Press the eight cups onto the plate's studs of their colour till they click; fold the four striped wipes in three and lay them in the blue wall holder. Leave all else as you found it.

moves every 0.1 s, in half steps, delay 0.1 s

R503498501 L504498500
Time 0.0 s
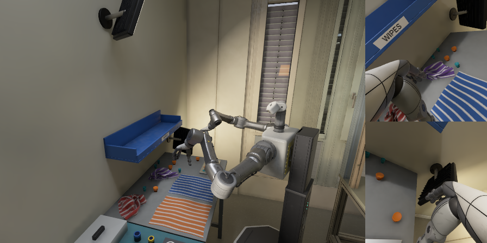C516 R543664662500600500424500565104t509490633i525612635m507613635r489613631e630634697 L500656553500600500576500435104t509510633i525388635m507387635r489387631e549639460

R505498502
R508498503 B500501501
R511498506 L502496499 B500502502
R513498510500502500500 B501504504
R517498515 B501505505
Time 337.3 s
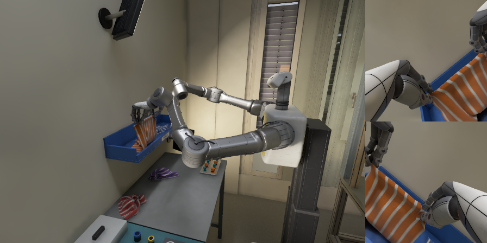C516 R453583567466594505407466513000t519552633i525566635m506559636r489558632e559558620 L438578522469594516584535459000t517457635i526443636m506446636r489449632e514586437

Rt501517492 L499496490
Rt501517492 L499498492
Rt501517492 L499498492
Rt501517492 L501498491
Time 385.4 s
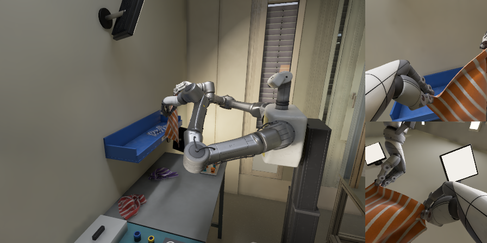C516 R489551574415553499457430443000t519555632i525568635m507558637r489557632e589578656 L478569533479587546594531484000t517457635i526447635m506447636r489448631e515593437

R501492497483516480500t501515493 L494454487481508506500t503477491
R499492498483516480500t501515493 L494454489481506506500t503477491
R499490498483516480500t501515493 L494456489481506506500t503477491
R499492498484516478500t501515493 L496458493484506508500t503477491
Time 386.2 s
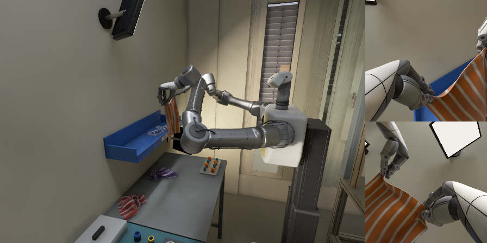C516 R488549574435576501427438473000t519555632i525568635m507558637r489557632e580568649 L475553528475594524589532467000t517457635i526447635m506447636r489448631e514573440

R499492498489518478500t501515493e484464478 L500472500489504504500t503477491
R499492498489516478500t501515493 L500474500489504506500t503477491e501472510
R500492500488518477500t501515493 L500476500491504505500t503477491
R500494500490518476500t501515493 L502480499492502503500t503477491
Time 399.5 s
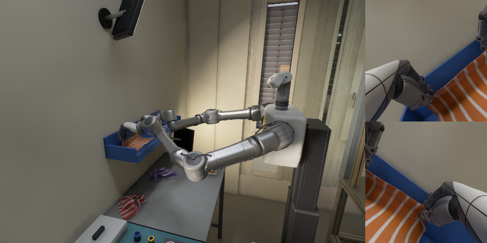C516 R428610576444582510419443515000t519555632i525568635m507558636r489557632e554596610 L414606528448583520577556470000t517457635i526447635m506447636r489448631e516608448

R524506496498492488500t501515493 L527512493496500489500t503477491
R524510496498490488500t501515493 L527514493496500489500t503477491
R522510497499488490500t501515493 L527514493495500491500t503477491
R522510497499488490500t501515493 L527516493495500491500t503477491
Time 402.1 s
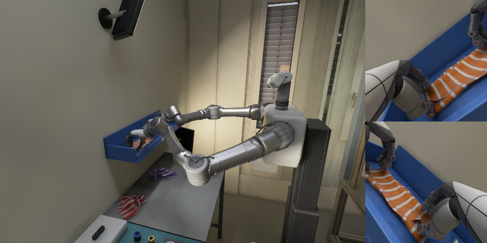C516 R441618572466594497406466493029t515528634i525573636m506573635r489573632e558590622 L429618523468594512588534467029t515472634i525427635m506427635r489427631e517608440

Li500501500
hold
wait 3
R502496499
hold
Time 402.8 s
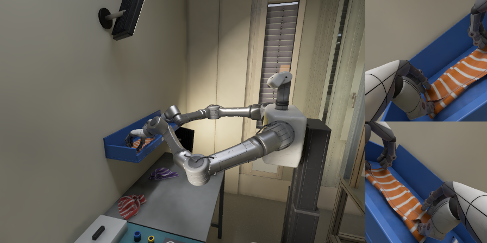C516 R442618572466594498406466493028t515529634i525573636m506572635r489573632e558590622 L429618523468594512588534467028t515472634i525428635m506427635r489427631e517608440

hold
hold
R504492501500502500500 L505490503499500498500
R506484500499502498500 L505484503497500497500
R506476500499502496500 L504474501496500495500
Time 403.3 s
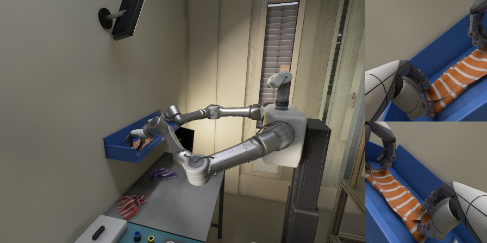C516 R441618571466594498406466494028t515529634i525573636m506572635r489573632e558589622 L429618523468594512588534466028t515472634i525428635m506427635r489427631e517607440

R509470501500502494500 L504470501498500494500
R508466499500504494500e492470488 L503466501498500494500
R508468499500504494500e492468488 L503468501498500494500
R504476501 L503476501499500496500
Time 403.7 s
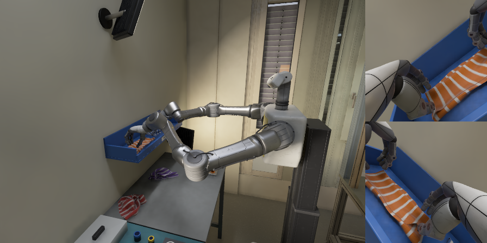C516 R442612571470595498405470495028t515529634i525573636m506572635r489573632e557585621 L429612523472595511589530466028t515472634i525428635m506427635r489427631e516603441

R504484501501502497500 L504484501499500496500
L504492501
hold
hold
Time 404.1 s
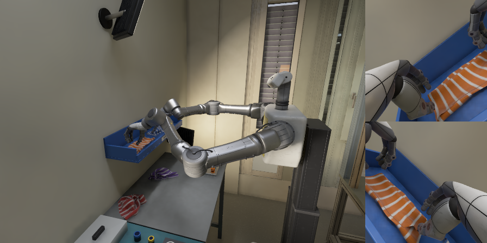C516 R443609571472596499404472497028t515529634i525573636m506572635r489573632e557581620 L429609523475596510590527466028t515472634i525428635m506427635r489427631e515600442

hold
R507492515499506498500t499497500i500503500m500504500r500503500 L510486499t499503500i500496500m500497500r500496500
R509488528499514496500t499495500i500505500m500506500r500505500 L520472496
R512482542499522496500r500505500 L531456492
R512482549499526496500 L539448489501500502500m500499500
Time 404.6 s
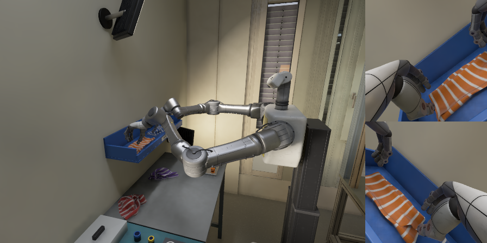C516 R443608574473596500404473501033t515526634i525575636m506576635r489576632e557580621 L431607523475596510590527466033t515474634i525425635m506425635r489424631e515599441

R512488555500528494500t500499500 L547452484504502501500e504482473
R509500558499528492500 L553466480509504497500
R507510559499528490500 L557480475515506495500
R504518558497528491500 L561490473519506494500
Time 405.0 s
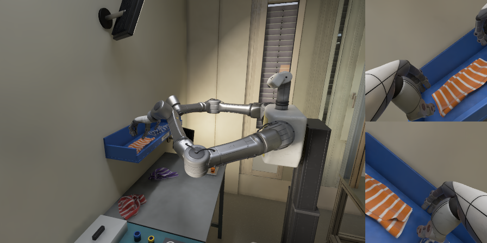C516 R445607585478597504405477520038t514524634i525578636m506578635r489579632e558579622 L439598520474596513589529465035t514475634i525424635m506424635r489423631e516596435

R504524556497526491500e493500492 L563496473521506493500
R505526553499524490500 L565498474520508491500
R506530542499518492500 L565498474520508491500
R503534528498512494500 L563498475521508493500
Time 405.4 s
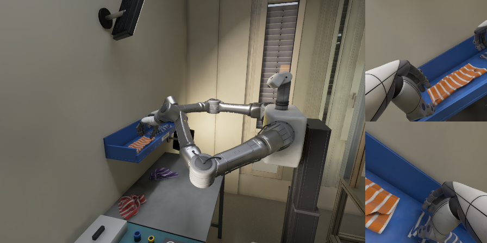C516 R445612596486599505409485538038t514524634i525578636m506578635r489579632e557579622 L452597515479594528589530466035t514475634i525424635m506424635r489423631e522600423

R503536516499506496500 L558498477519506494500
R503530508499502496500 L551498481516506492500
R503524503 L540498487513504494500
R503516503499500498500 L528498491509504497500
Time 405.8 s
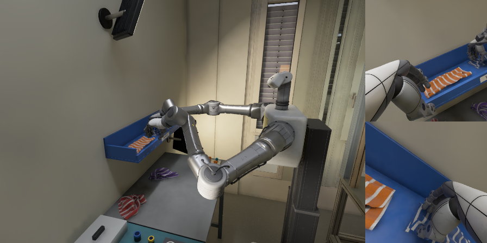C516 R445619600490599505411489543038t514524634i525578636m506578635r489579632e557582621 L464596510484590541589531466035t514475634i525424635m506424635r489423631e529605412

hold
R503500503
hold
hold
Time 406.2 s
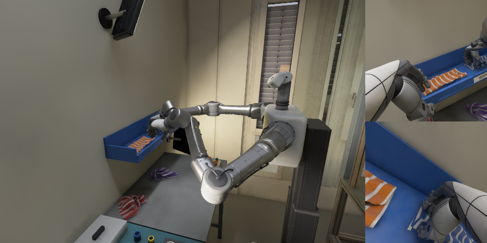C516 R445621600491599504410490543038t514524634i525578636m506578635r489579632e557583620 L467596509486588545588532466035t514475634i525424635m506424635r489423631e532606409

R504498501497500497500t500502500i500497500m500499500r500498500 L504498501
R503500501496500493500t501505500i500494500m500495500r500494500
R503500501494500489500t501505500i500494500
R503500501495500491500t501505500i500494500m500495500r500494500
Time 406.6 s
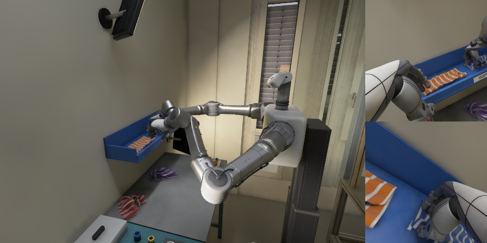C516 R445621600493600503410493543034t514526634i525575636m506577635r489576632e556583619 L467596509486588545588531466035t514475634i525424635m506424635r489423631e532606409

R504498501498500494500t501504500i500494500m500495500r500494500
Rt501504500i500494500m500495500r500494500
Rt501504500i500494500m500495500r500494500
Rt501504500i500494500m500495500r500494500
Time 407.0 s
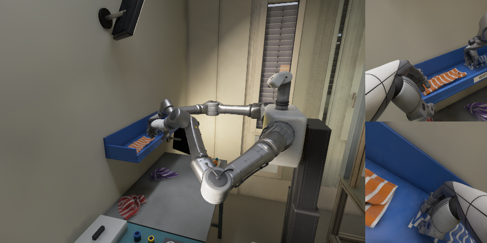C516 R445622600498600501410498544021t515531634i525567636m506570635r489568632e555582617 L467596509486588545588531466035t514475634i525424635m506424635r489423631e532606409

Rt501504500i500494499m500495500r500494500
Rt501504500i500493499m500495500r500494500
Rt501504500i500494500m500495500r500494500
Rt501504500m500495500r500494500
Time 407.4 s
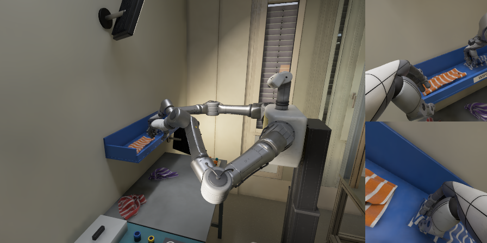C516 R445622600498600501410498544009t516536634i525559635m506564635r489561632e555582617 L467596509486588545588531465035t514475634i525424635m506424635r489423631e532606409

Rt501505500i500495500m500495500r500494500
Rt501506500i500494499m500494500r500494499
Rt501507500m500494500
Rt501504499m500493499
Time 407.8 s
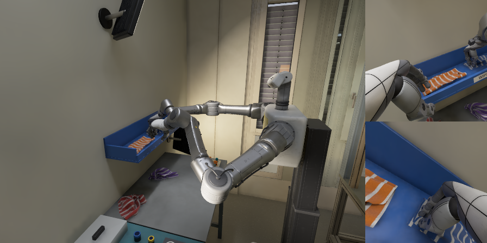C516 R445622600498600501410498544003t516538635i525555636m506559636r489553632e555582617 L467596509486588545588531466035t514475634i525424635m506424635r489423631e532606409

Rt501507498m500497498r500499500
Rt502516496i498493498m500494497
Rt503524492i497490496m499493496
Rt504529489i496486494m499490495
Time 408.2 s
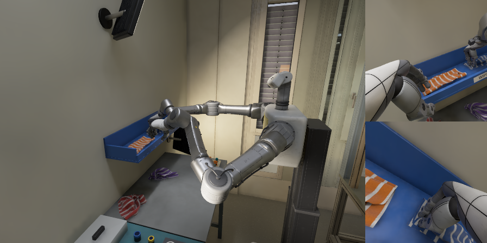C516 R445622600498600501410498544001t516538636i526553636m507558637r489552631e555582617 L467596509486588545588531466035t514475634i525424635m506424635r489423631e532606409

Rt503528489m499490495
Rt503528490
Rt503528490i493490496
R505488503501500502500t503528489
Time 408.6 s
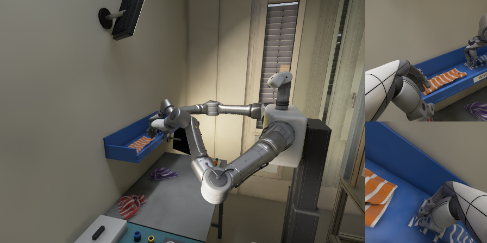C516 R445621600498600501410498544000t516539636i528551635m506559637r489551631e555582617 L467596509486588545588531466035t514475634i525424635m506424635r489423631e532606409

R508476506501498504500t503527490i494488495
R511460509502498506500t503527489
R513452513502498506500t503527489
R515446512503498508500t503527489
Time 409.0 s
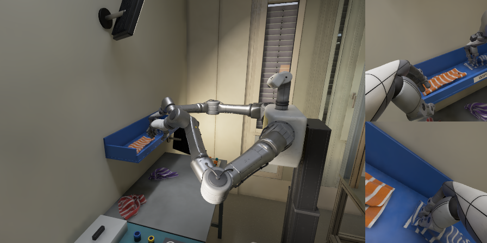C516 R446616601495600502410495543000t517539636i525553635m506558637r489551631e556580619 L467596509486588545588531465035t514475634i525424635m506424635r489423631e532606409

R514448510503496508500t503527490e509476516
R511460507t503527490 Le498496501
R506474506501498502500t503527490
R506486504t503527489
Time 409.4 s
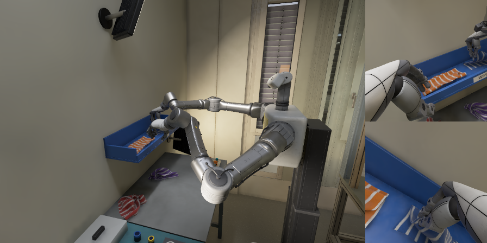C516 R448607603491600503409491541000t517539636i525553635m506558637r489551631e559575623 L467596509486588545588531465035t514475634i525424635m506424635r489423631e532606409

R505494503t503527489
Rt503527490
Rt503527490
Rt503527490
R504498501501500502500t503527489
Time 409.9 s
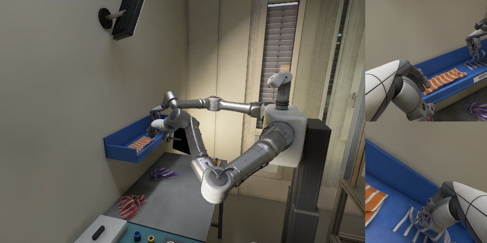C516 R448606604491600504409490541000t516539636i525552635m506558637r489551631e559574624 L467596509486588545588531465035t514475634i525424635m506424635r489423631e532605409

Rt503527489
Rt503527489
Rt503527490
Rt503527490
Rt503527490
Rt503527489
Rt503527489
Rt503527489
Rt503527490
Rt503527490
Rt503527490
Rt503528489
Rt503528489
Rt503527489
Rt503527490
Rt503527490
Rt503527490
Rt503527489
Rt503527489
R506490504t503527489 L505500503502500499500
R511472507501498502500t503527490 L508502504507498496500
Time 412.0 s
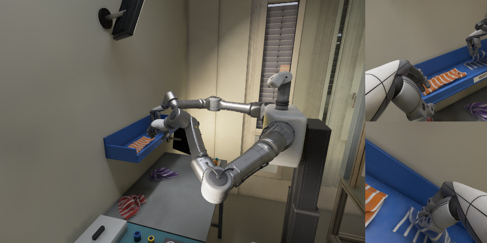C516 R448606603490599504409490541000t516539635i525552635m506558637r489551631e559575624 L467596509486588545588531466035t514475634i525424635m506424635r489423631e532605409

R516452509501496504500t503527490 L513506506513498494500
R519434513502494506500t503527490 L516510509516496492500
R523424518503494508500t503528489 L518514511519496494500
R525422517503494508500t503527489 L518514511519496494500
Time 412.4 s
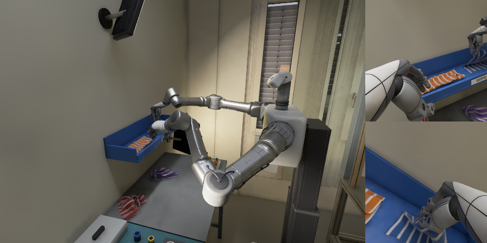C516 R449598605488599505409487538000t516539635i525552635m506558637r489551631e561571627 L469598510489585551590530469035t514475634i525424635m506424635r489423631e533609409

R523422518503496508500t503527490 L518516511518496492500
R522420516503496508500t503527490 L516514511520496491500
R522422516504494505500t503527490e513462508 L516514511520496491500
R522422516504494505500t503527490e515460508 L518514511520498491500
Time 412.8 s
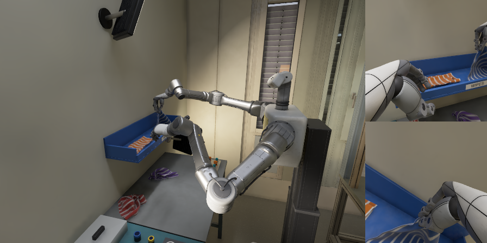C516 R453582608482598506408481535000t516539635i525552635m506558637r489551631e565565631 L472601513491578563593529476035t514475634i525424635m506424635r489423631e537618409

R525420511502494506500t503527489 L518514511518498492500
R527420506502494506500t503527489 L518516511518496492500
R529422499501494504500t503527490 L518514511521496493500
R530424494500496500500t503527490 L518516511521496493500
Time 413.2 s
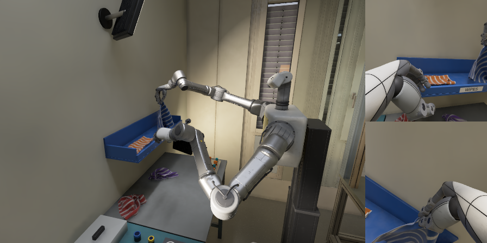C516 R457566611478597507408477530000t517539635i525552635m506558637r489551631e568557634 L475604515494569573595526483035t514475634i525424635m506424635r489423631e541626410

R530424488499494498500t503527490 L518516509520496491500
R532424483499494498500t503527490 L516516509518496492500
R534426480499494498500t503527490e508456485 L516514511518496492500
R535426480499496498500t503527490 L519514513520496491500
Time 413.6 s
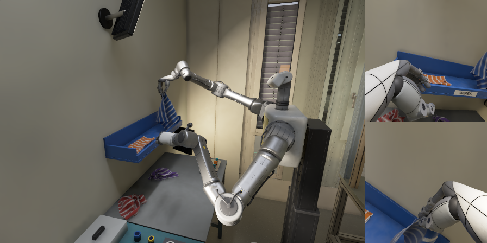C516 R463550608478597506406477526000t516539635i525552635m506558637r489551631e570549633 L478607517496558582597523489035t514475634i525424635m506424635r489423631e546636413

R539430477499494498500t503527489 L519514513520496491500
R543436471499494496500t503527489 L518516511521496493500
R550452467499494492500t503527490 L518516511519496494500
R558470458499494490500t503527490 L518516511520496491500
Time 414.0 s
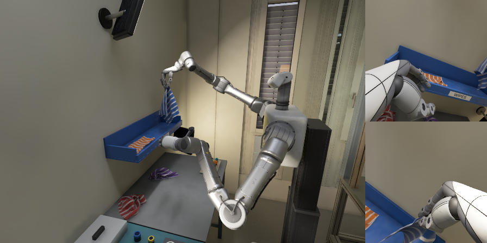C516 R470536603479598505405479523000t517539635i525552635m506558637r489551631e572540630 L481609520496545589598518495035t514475634i525424635m506424635r489423631e552646418

R563490454498494488500t503527490 L517516513520498491500
R563506454497494486500t503527489 L517516513520498491500
R562514452497494484500t503527489e508494504 L519514513518496492500
R560520453497494484500t503527489e508496506 L518516511518496492500
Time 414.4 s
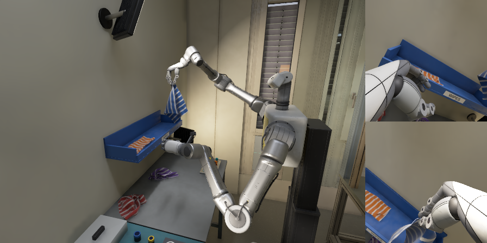C516 R482533594486599503403486519000t516539635i525552635m506558637r489551631e574537631 L484613522497532595599513499035t514475634i525424635m506424635r489423631e559656423

R559518455497494486500t503527490 L516514511519496494500
R552516460496494489500t503527490 L516512509517496494500
R544512467496496489500t503527490 L513510508513498494500
R532510477497498491500t503527489 L511508507511498494500
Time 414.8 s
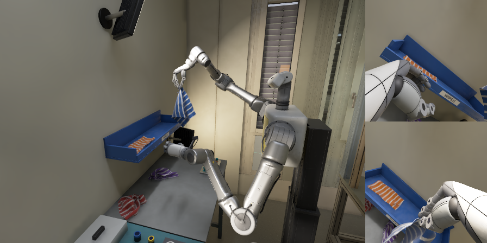C516 R494537584495600501401495515000t516539635i525552635m506557637r489551631e576536632 L487615525495520598600507503035t514475634i525424635m506424635r489423631e567664430

R520506485t503527489
Rt503527489 L505502503
Rt503527490
Rt503527490
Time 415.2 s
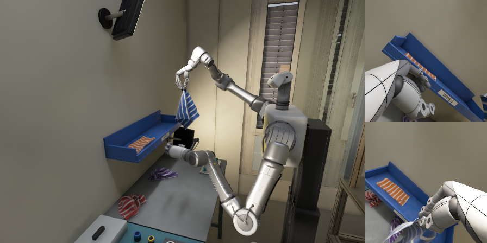C516 R498539581499600500401499514000t516539635i525552635m506557637r489551631e576536632 L488616526495515599600505505035t514475634i525424635m506424635r489423631e570666433

Rt503527489
Rt503528489
Rt503528489
Rt503527489 L502498499
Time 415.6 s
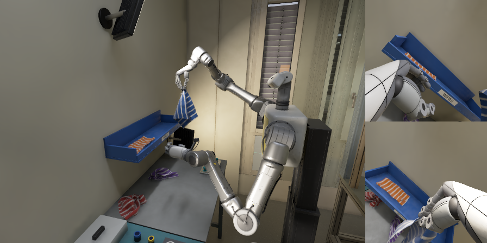C516 R498539581499600500401499514000t516539635i525552635m506557637r489551631e576536632 L488617526495516599600505505035t514475634i525424635m506424635r489423631e570666433

Rt503527489
Rt503527489 L502498499
Rt503528490
Rt503528490
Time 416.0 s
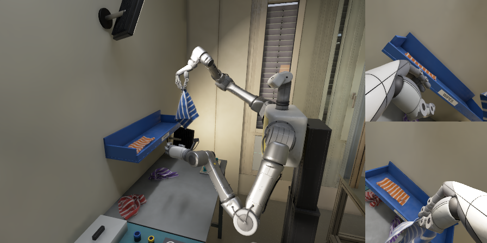C516 R498539581499600500401499514000t516539635i525552635m506557637r489551631e576536632 L488617525495516599600505505035t514475634i525424635m506424635r489423631e570666433

Rt503528489
Rt503527489
Rt503527489
Rt503527489
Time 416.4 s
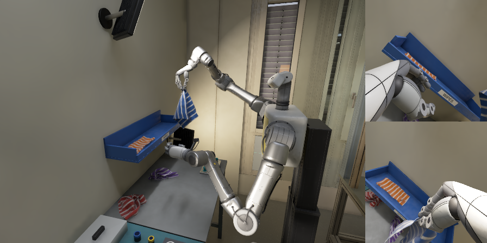C516 R498539581499600500401499514000t517539636i525553635m506557637r489551631e576536632 L488617525495516599600505505035t514475634i525424635m506424635r489423631e570666433

Rt503527489
Rt503527489
Rt503527489
Rt503527490
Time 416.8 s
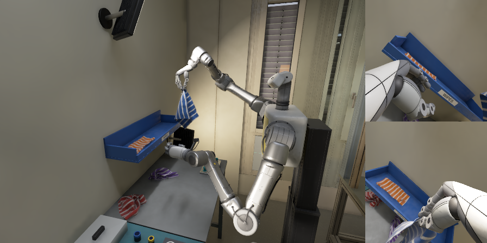C516 R498539581499600500401499514000t517539635i525553635m506557637r489551631e576536632 L488617525495516599600505505035t514475634i525424635m506424635r489423631e570666433

Rt503527490
Rt503527489
Rt503527489
Rt503527489
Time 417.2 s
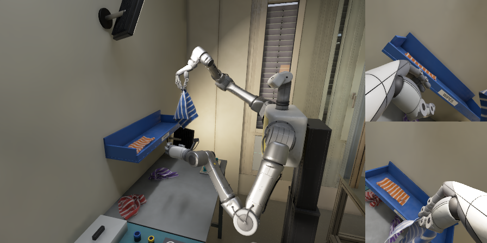C516 R498539581499600500401499514000t516539635i525553635m506557637r489551631e576536632 L488617525495516599600505505035t514475634i525424635m506424635r489423631e570666433

Rt503527490
Rt503527490
Rt503527490
Rt503527489
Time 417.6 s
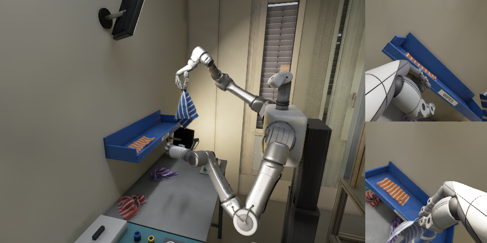C516 R498539581499600500401499514000t516539635i525553635m506557637r489551631e576536632 L488617525495516599600505505035t514475634i525424635m506424635r489423631e570666433

Rt503527489
Rt503527489
Rt503527490
Rt503527490
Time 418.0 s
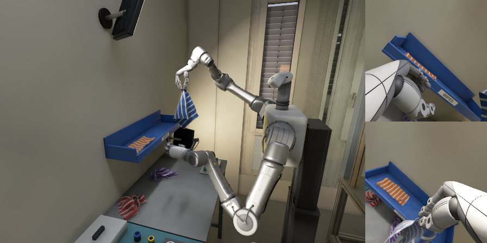C516 R498539581499600500401499514000t517539635i525553635m506557637r489551631e576536632 L488617525495516599600505505035t514475634i525424635m506424635r489423631e570666433

Rt503527490
Rt503527489
Rt503527489
Rt503527489
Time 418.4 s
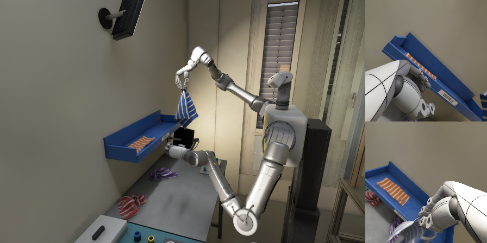C516 R498539581499600500401499514000t516539635i525553635m506557637r489551631e576536632 L488617525495516599600505505035t514475634i525424635m506424635r489423631e570666433

Rt503527490
Rt503527490
Rt503527490
Rt503527489
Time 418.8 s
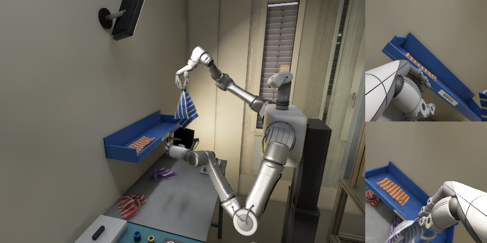C516 R498539581499600500401499514000t516539635i525553635m506557637r489551631e576536632 L488617525495516599600505505035t514475634i525424635m506424635r489423631e570666433

Rt503527489
Rt503527489
Rt503527490
Rt503527490
